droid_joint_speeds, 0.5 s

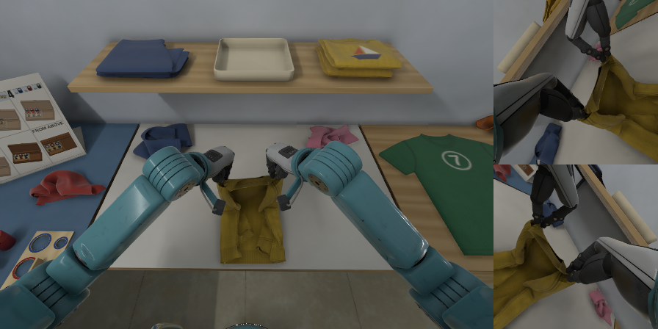R joints 28 19 -38 118 13 -79 18, 474 -75 189, 21 0 -98, 87 47 18, 0, tips 12 40 126, 23 49 125, 2 53 127. L joints 29 18 -42 117 11 -78 20, 471 59 182, 21 0 -98, -86 47 -19, 0, tips 13 -37 126, 19 -50 125, 4 -49 125. Torso joints 392. Base. Head 0 50. Camera 119 0 645, 65 0 -76, 0 -100 0

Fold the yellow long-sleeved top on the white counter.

[-0.04, 0.01, -0.01, 0.05, -0.04, 0.01, 0.01, 1.00, 0.000, 0.000, 0.000, 0.000, 0.000, 0.000, 0.000, 0.000, 0.000, -0.03, 0.01, -0.01, 0.03, -0.02, 0.00, 0.01, 1.00, 0.000, 0.000, 0.000, 0.000, 0.000, 0.000, 0.000, 0.000, 0.000, 0.000, 0.000, 0.000, 0.000, 0.00, 0.00]
